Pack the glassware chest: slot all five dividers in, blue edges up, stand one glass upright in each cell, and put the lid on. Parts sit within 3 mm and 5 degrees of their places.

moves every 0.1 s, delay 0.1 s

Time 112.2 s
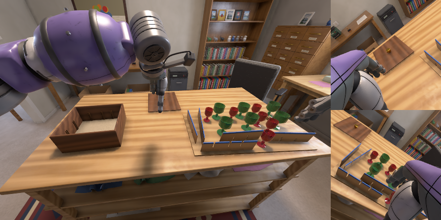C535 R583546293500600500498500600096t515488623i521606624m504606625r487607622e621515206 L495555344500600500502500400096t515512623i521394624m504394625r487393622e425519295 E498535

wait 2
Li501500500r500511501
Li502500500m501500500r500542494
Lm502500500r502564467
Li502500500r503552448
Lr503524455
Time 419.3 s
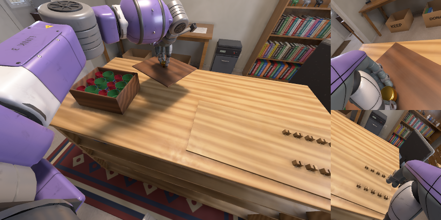C548 R604543243500600500551500586096t515488623i521606624m504606625r487607622e594512151 L499572397501600500550500414023t515473624i524436626m507435625r490465564e448521328 E530548

B508486579
B507487573
B507488568
B506489562
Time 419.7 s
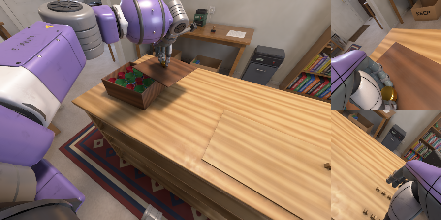C548 R604543243500600500551500586096t515488623i521606624m504606625r487607622e593512151 L499572397501600500550500414023t515473624i524436626m507435625r490465564e448521328 E530548

B505490555
B504491547
B503493539
B503495529
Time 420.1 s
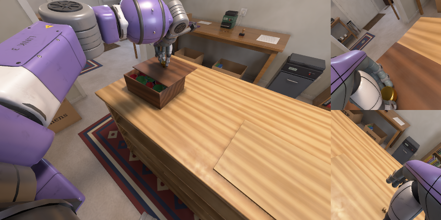C548 R604543243500600500551500586096t515488623i521606624m504606625r487607622e592512149 L499572397501600500550500414023t515473624i524436626m507435625r490465564e449521328 E530548

B502497519
B501498509
hold
hold
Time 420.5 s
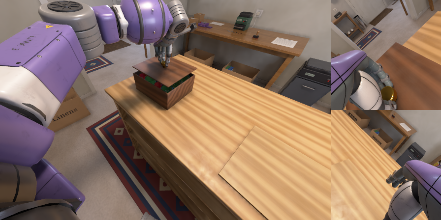C548 R604543243500600500551500586096t515488623i521606624m504606625r487607622e591512148 L499572397501600500550500414023t515473624i524436626m507435625r490465564e451521329 E530548

hold
hold
hold
hold
L499505499
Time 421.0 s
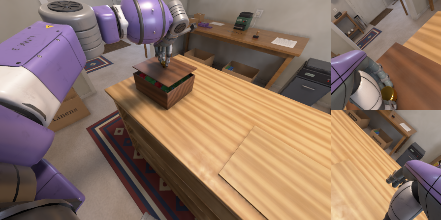C548 R604543243500600500551500586096t515488623i521606624m504606625r487607622e591512148 L499572397501600500550500414023t515473624i524436626m507435625r490465564e451521329 E530548

L498511498501499501500
L498510498
L499503499500499500500
hold
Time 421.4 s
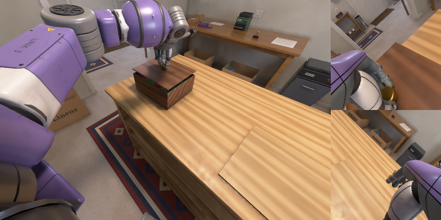C548 R604543243500600500551500586096t515488623i521606624m504606625r487607622e591512148 L498575396500600501551501414023t515473624i524436626m507435625r490465564e450523329 E530548

L500498500
L500499500
L500503500
L500507500
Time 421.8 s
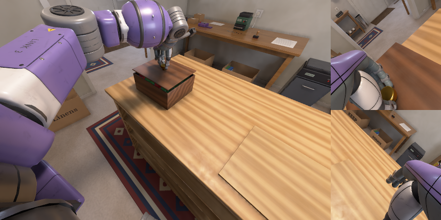C548 R604543243500600500551500586096t515488623i521606624m504606625r487607622e591512148 L498575396500600501552500414023t515473624i524436626m507435625r490465564e450523329 E530548

L500508500
L500506500
L500504500
L500504500
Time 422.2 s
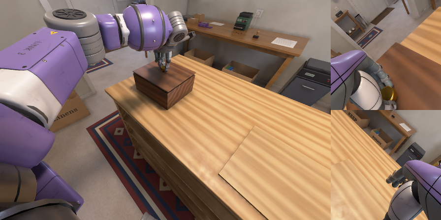C548 R604543243500600500551500586096t515488623i521606624m504606625r487607622e591512148 L498579396500600501552500414023t515473624i524436626m507435625r490465564e450524329 E530548

L500504500
L500503500
L500501500
hold
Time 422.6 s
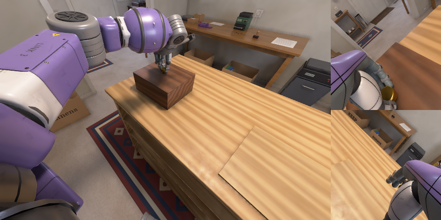C548 R604543243500600500551500586096t515488623i521606624m504606625r487607622e591512148 L498580397500600501552500414023t515473624i524436626m507435625r490465564e450525329 E530548

hold
L500501500t501490497i499505498m500505498r500501501
Lt500499500i500501500m500501500r500500499
Lt500501500i500499500m500499500r500500499
Lt500501500i500498500m500498500r500499500
Lt500501500i500498500m500497500
Lt500502500i500497500m500497500
Lt500508500i500491500m500492500r500498501
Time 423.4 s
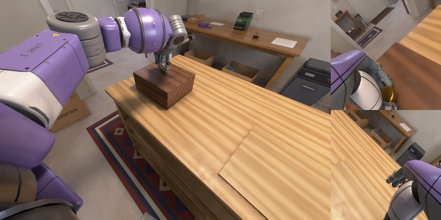C548 R604543243500600500551500586096t515488623i521606624m504606625r487607622e591512148 L498581397500600501552500414029t515476625i524433626m507431625r490465564e450525329 E530548

Lt500509500i500490500m500491500r500497501
Lt500506500r500497502
Lr500497501
Lr500498501
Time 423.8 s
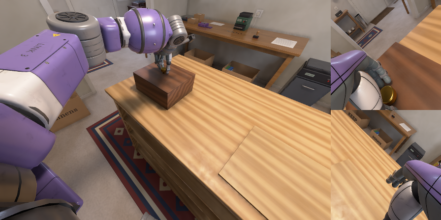C548 R604543243500600500551500586096t515488623i521606624m504606625r487607622e591512148 L498581397500600501552500414046t515484625i524423626m507423625r490462565e450525329 E530548

hold
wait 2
L500490500
L500479499
L499465498500501501500
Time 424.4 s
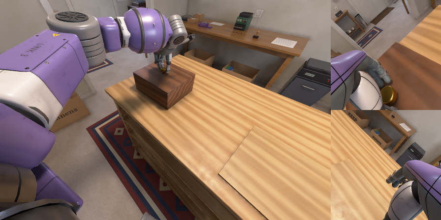C548 R604543243500600500551500586096t515488623i521606624m504606625r487607622e591512148 L498579397500600501552500414046t515484625i524423626m507422625r490460566e450525329 E530548

L496459495500504501500e490478497
L484461482500513500500
L471470467499523500500
L462480457499530500500
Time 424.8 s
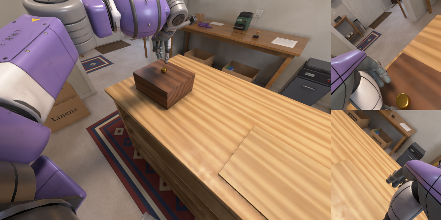C548 R604542242500600500551500586096t515488623i521606624m504606625r487607622e591512148 L494562391500600501540501408046t515484625i524423626m507422625r490460566e435516326 E530548

L461488453499533500500
L460491451499534500500
L461492453499533500500
L464493457499531500500
